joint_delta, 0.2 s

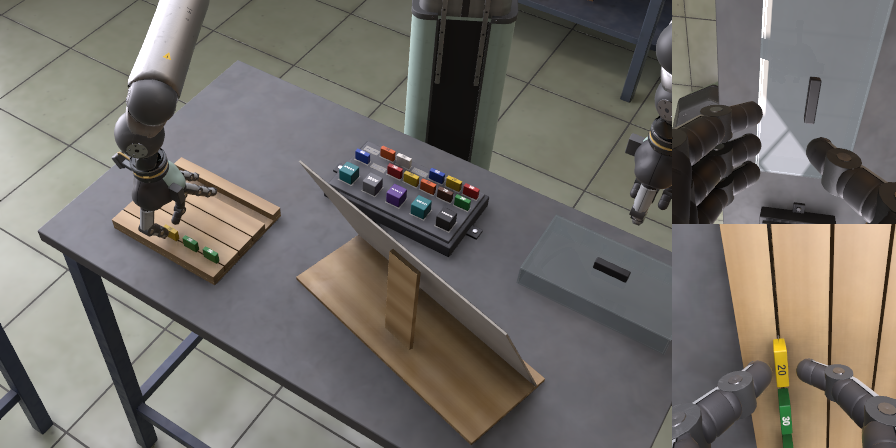R joints 82 40 -124 40 -62 26 -55, 586 -512 919, -7 3 -100, -89 46 8, 15, tips 0 -17 145, 23 103 129, 0 16 146, -23 96 135. L joints 105 33 -124 82 -70 17 -69, 587 277 1056, -6 3 -100, 89 -45 -7, 29, tips 0 24 145, 23 -23 147, 0 -23 147, -23 -23 147. Torso joints 891. Base. Camera 1553 -99 2075, -65 -8 -76, -11 99 -1

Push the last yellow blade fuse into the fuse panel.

R487492498483509506499493t500505500i500500500m500495500r500507494 L500500500501500500500501t500500500i500500500m500500500r500500500 B500500500
